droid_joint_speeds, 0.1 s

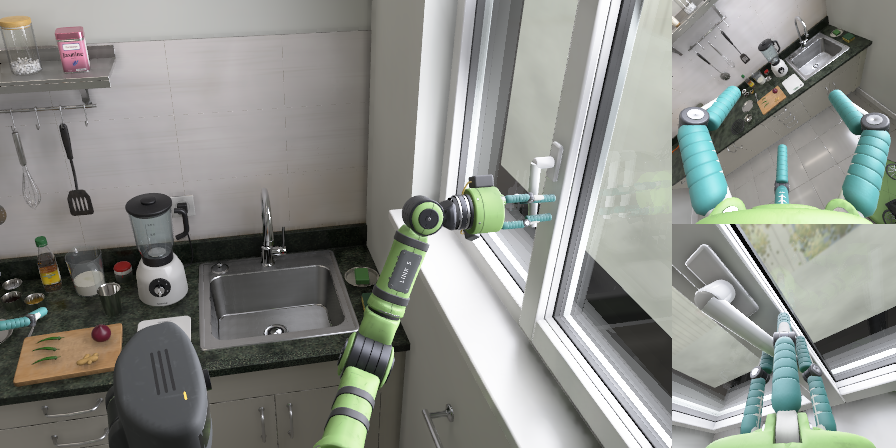R joints 86 23 19 67 -75 -66 19, 434 -687 1613, -2 -100 0, -100 2 0, 32. L joints 116 63 -38 128 -87 101 52, 361 227 1567, 89 -24 -39, -26 -97 1, 102. Torso joints 913. Camera -495 -119 2173, 85 -17 -51, -19 -98 0

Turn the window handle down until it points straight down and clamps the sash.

[0.04, 0.00, -0.02, -0.18, -0.07, 0.07, 0.61, 1.00, 0.00, 0.00, 0.00, 0.00, 0.00, 0.00, 0.00, 0.00, 0.001]
